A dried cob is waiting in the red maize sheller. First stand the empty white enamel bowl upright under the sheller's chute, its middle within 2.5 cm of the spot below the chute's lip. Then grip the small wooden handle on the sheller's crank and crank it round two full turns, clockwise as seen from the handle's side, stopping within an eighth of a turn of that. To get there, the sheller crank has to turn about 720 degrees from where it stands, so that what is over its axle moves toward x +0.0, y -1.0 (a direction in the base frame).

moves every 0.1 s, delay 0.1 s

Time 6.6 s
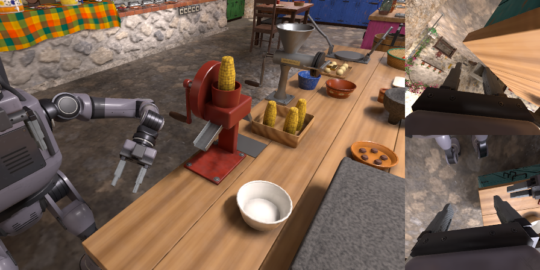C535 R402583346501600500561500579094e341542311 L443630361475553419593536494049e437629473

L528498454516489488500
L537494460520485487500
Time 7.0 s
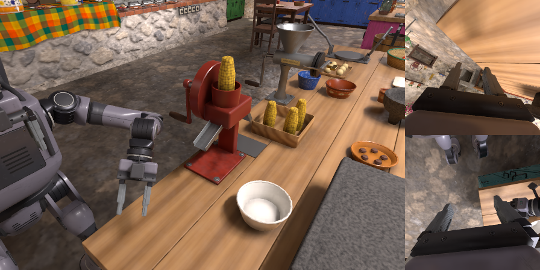C535 R402583346501600500561500579094e341542311 L460627345503576436597515521049e449623445

L558491499520484487500
L560492509518486489500
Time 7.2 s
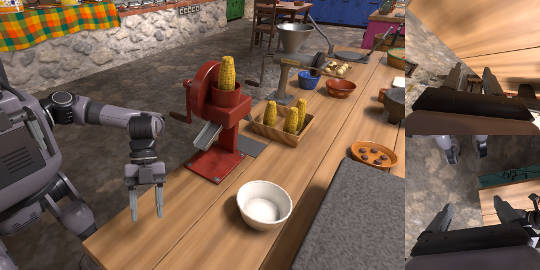C535 R402583346501600500561500579094e341542311 L469625345513582445595505531049e451617437

L560492517517487490500
L558492522515488490500
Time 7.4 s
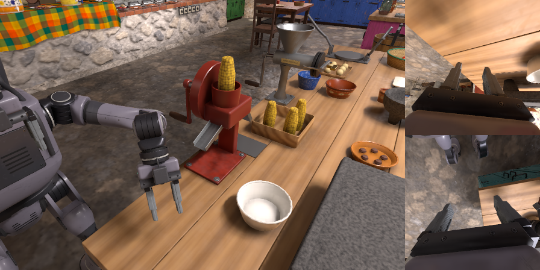C535 R402583346501600500561500579094e341542311 L482624348524587457592494539049e452611432

L557493524514489491500
L557494525514490492500
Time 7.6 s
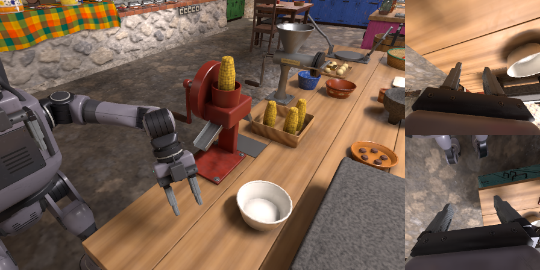C535 R402583346501600500561500579094e341542311 L497622353534589471587481546049e452607429

L555499523513490492500
L551508519511491493500
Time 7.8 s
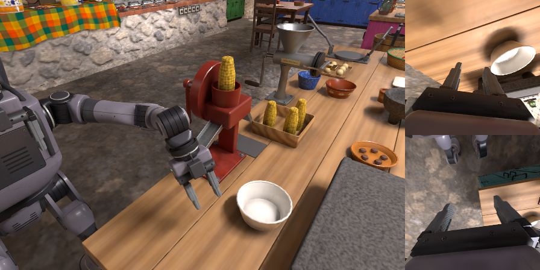C535 R402583346501600500561500579094e341542311 L506622356539590479584474548049e452603425

L540514513507494495500
L524516507
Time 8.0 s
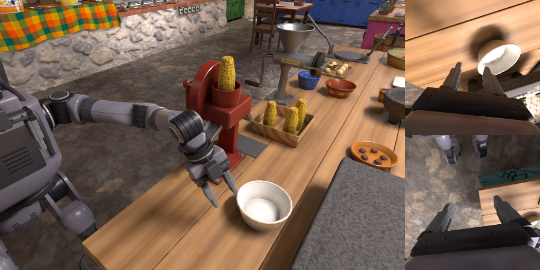C535 R402583346501600500561500579094e341542311 L516625358544589487580468550049e451601420

L512512504501498499500
hold
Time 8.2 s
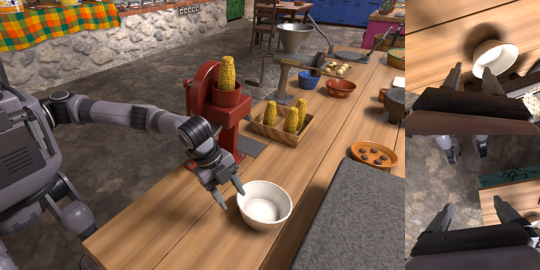C535 R402583346501600500561500579094e341542311 L517627359544589487580468551049e451602419

hold
hold
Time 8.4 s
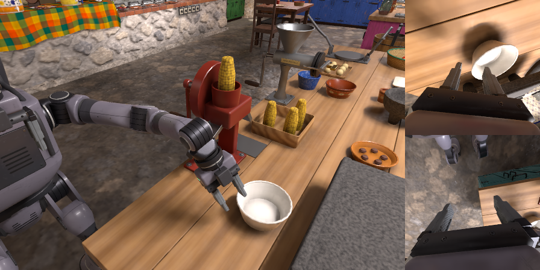C535 R402583346501600500561500579094e341542311 L517628359544589488580468551049e451602419

hold
hold
L500501501
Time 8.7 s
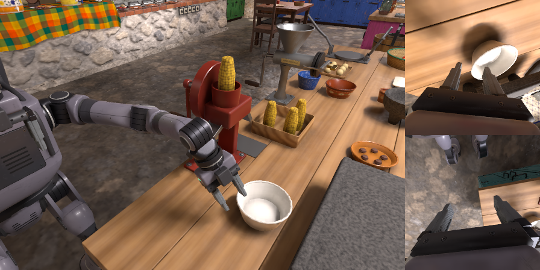C535 R402583346501600500561500579094e341542311 L518628359544589488580468551049e451602419

hold
L501500501
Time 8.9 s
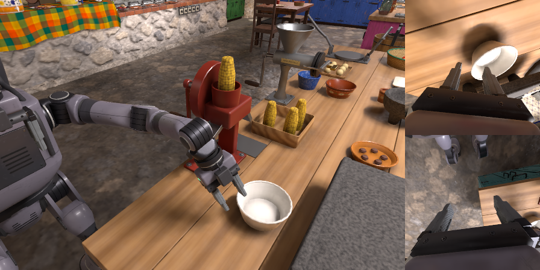C535 R402583346501600500561500579094e341542311 L518628359544589488579468551049e451602420

hold
hold
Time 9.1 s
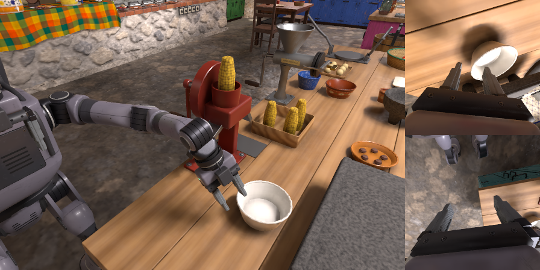C535 R402583346501600500561500579094e341542311 L518628359544589488579468551049e451602420

L505503496
L511508492
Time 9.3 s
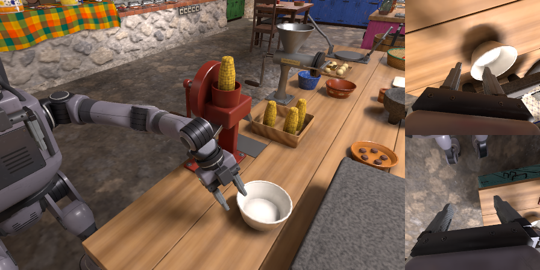C535 R402583347501600500561500579094e341542311 L519628359544589488579468551049e451602418

L515516491
L516521492
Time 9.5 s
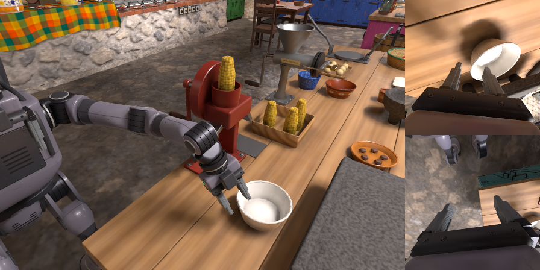C535 R402583346501600500561500579094e341542311 L522632357544589488580468551049e449601414

L515523494
L512521496
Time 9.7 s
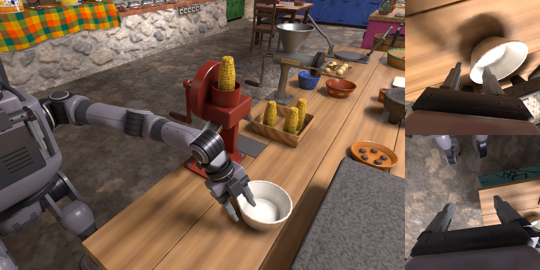C535 R402583346501600500561500579094e341542311 L525637355544589488580468551049e447601408

L508515498
L505509499
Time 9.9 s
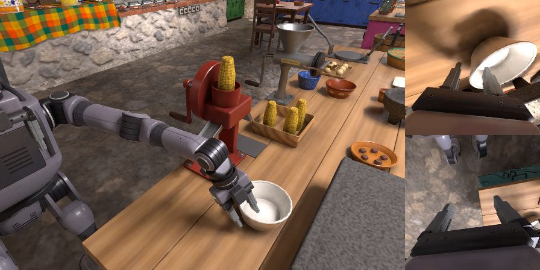C535 R402583346501600500561500579094e341542311 L527641355544589488580468551049e446601404

L502504499
hold
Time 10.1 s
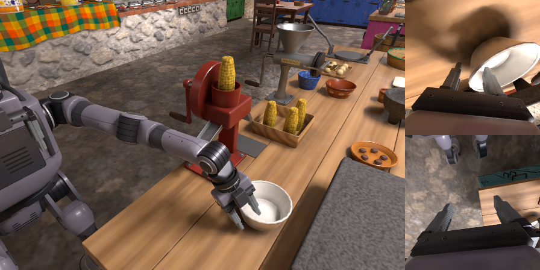C535 R402583346501600500561500579094e341542311 L528642354544589488580468551049e445600402

hold
hold
L500500500501500500460
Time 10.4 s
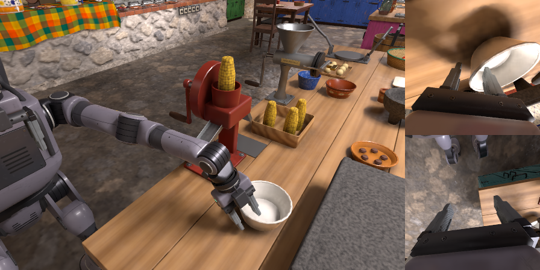C535 R402583346501600500561500579094e341542311 L528642354544589488579468551049e445600402

L500500500501500500460
L500500500500500500460
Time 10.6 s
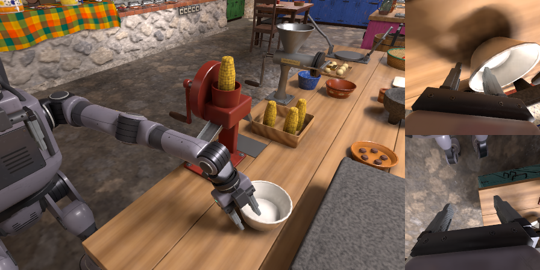C535 R402583346501600500561500579094e341542311 L528642354544589488580467551049e444599401

hold
L500500500500500500465
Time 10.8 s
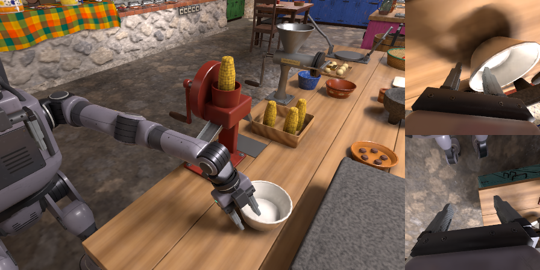C535 R402583346501600500561500579094e341542311 L528642354544589488580468551010e445600402

hold
hold
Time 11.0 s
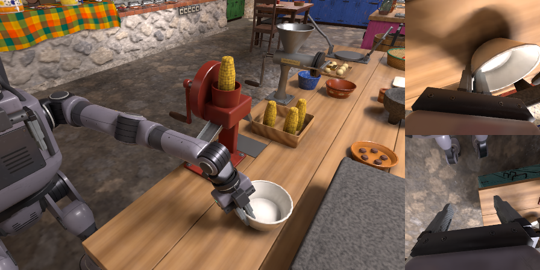C535 R402583346501600500561500579094e341542311 L528642354544589488580468551010e444600401

hold
hold
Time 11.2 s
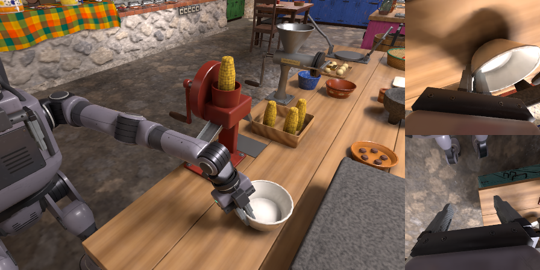C535 R402583346501600500561500579094e341542311 L528642354544589488580468551010e444600401

L500493500
L500487500
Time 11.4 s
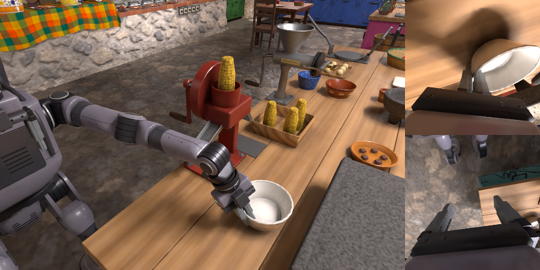C535 R402583346501600500561500579094e341542311 L528642354544589488580468551010e444599401

L494487501500499500500
L487489503500497499500
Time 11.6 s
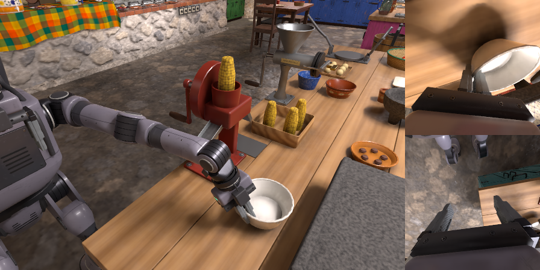C535 R402583346501600500561500579094e341542311 L528638354544589488579468551010e446599404

L485492506500497499500
L482492506500497500500
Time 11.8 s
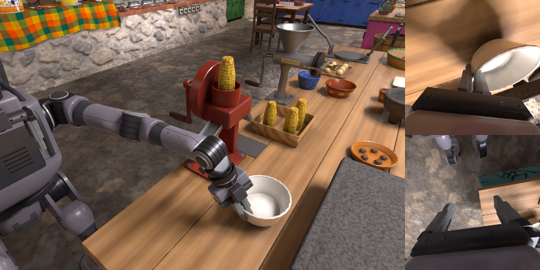C535 R402583347501600500561500579094e341542311 L524636356545589489578467554010e449603411

L473496508500494501500e508510528
L465500512500492500500e508511534
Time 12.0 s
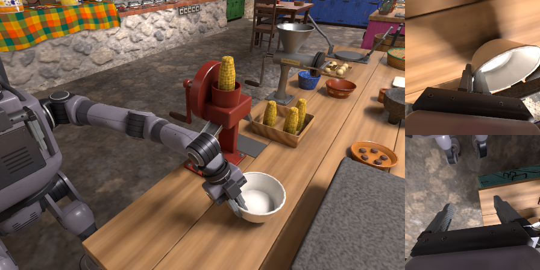C535 R402583346501600500561500579094e341542311 L520634357545589490576467556010e450605417

L460503514500492500500
L457502514500491501500
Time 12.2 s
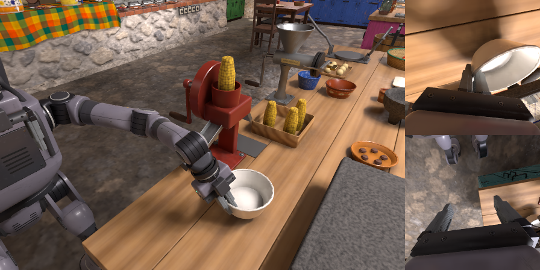C535 R402583346501600500561500579094e341542311 L511635360546588493572467560010e452608425

L456502514500491501500
L456502514500491500500
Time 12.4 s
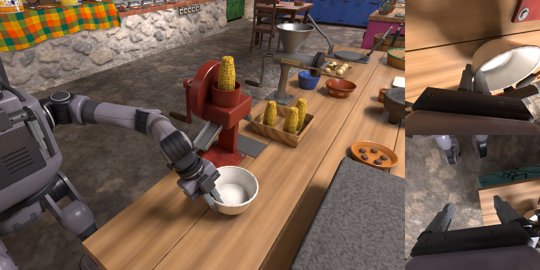C535 R402583346501600500561500579094e341542311 L499635364546589497567468566010e452610430

L457501514501491500500e500505514
L460501513501491500500e501496512
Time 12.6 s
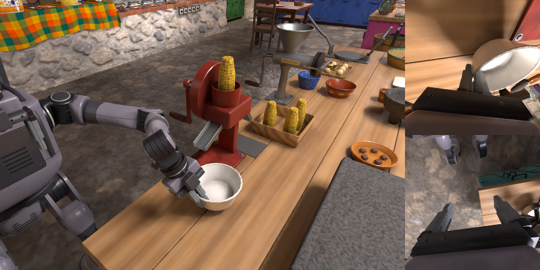C535 R402583346501600500561500579094e341542311 L492636366547589499564467570010e452612433

L469501510500493501500e501492511
L479501507500495501500e501492507
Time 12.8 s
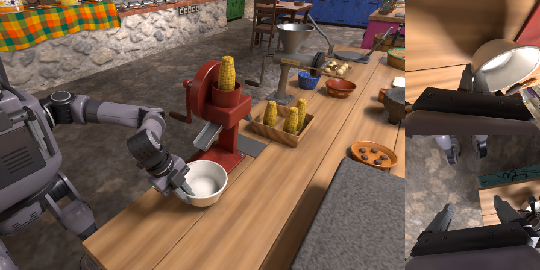C535 R402583346501600500561500579094e341542311 L484636369547588502559467574010e452610436

L489501503e501493503
hold
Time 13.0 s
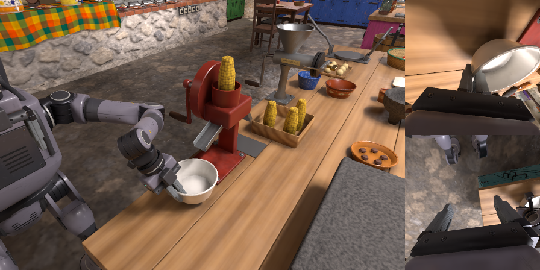C535 R402583346501600500561500579094e341542311 L480636370546589504557467575010e452609437

L500499500
hold
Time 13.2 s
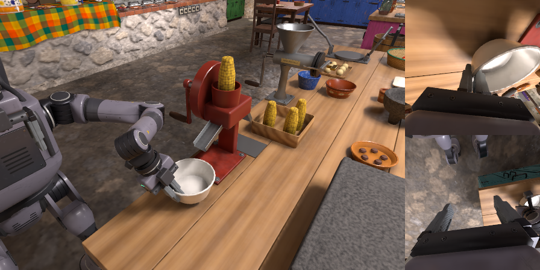C535 R402583346501600500561500579094e341542311 L480636370545589504557468575010e452608437

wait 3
L499499499
hold
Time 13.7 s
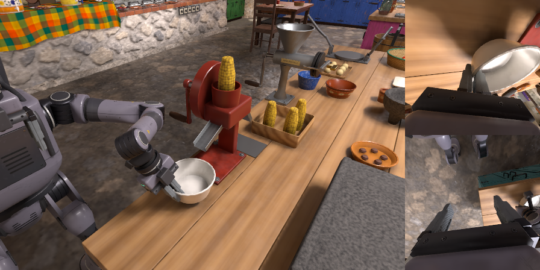C535 R402583346501600500561500579094e341542311 L480636370546589504557468575010e452608437

hold
L500500500
hold
L501501501
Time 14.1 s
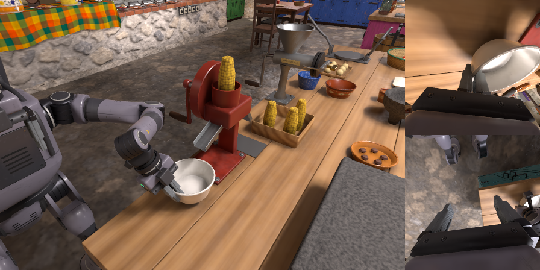C535 R402583346501600500561500579094e341542311 L480636370546589504557468575010e452608437

L502503506e500498507
L503507510e500496512
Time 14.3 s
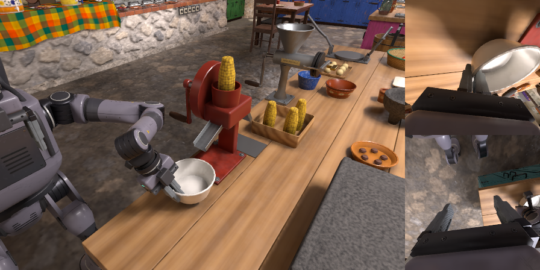C535 R402583346501600500561500579094e341542311 L480637371546589504557468575010e452608438

L504511511e500495512
L503512508
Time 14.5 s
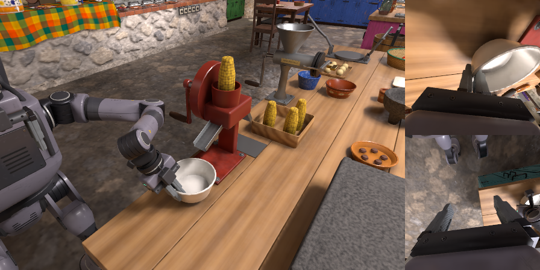C535 R402583346501600500561500579094e341542311 L481639373546589504557468575010e452607441

L502508504
L500505502
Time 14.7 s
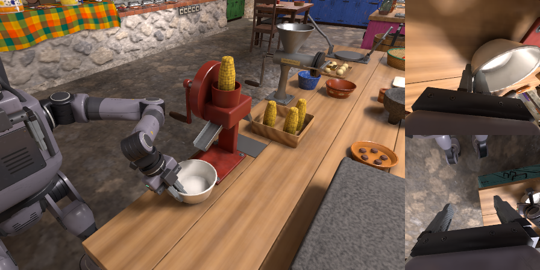C535 R402583346501600500561500579094e341542311 L481641374546589503557468575010e452608442

hold
L500500500
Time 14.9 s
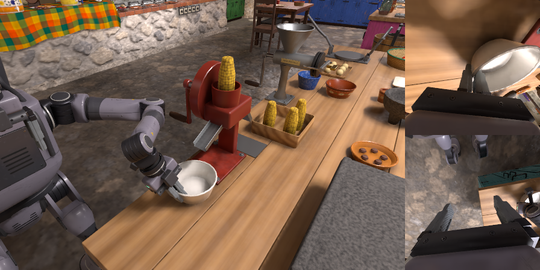C535 R402583346501600500561500579094e341542311 L481642374546589504557468575010e452608443

hold
hold
L500500500500500500540
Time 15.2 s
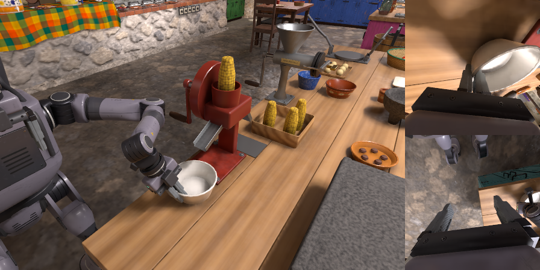C535 R402583346501600500561500579094e341542311 L481642374545589504557468575010e452608443

L500500500500500500540
L500500500500500500540
L500500500500500500540
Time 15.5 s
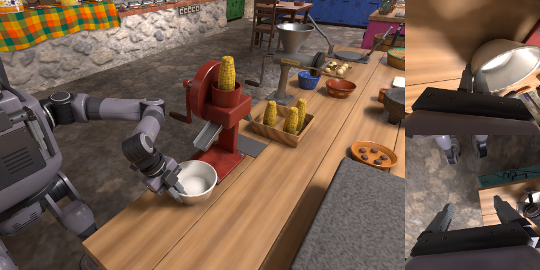C535 R402583346501600500561500579094e341542311 L481642374545589503557468575024e452608443

L500500500501500500519
hold
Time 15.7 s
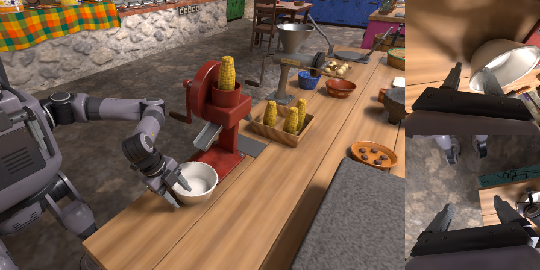C535 R402583346501600500561500579094e341542311 L481642374545589504557468575050e452608443

hold
hold
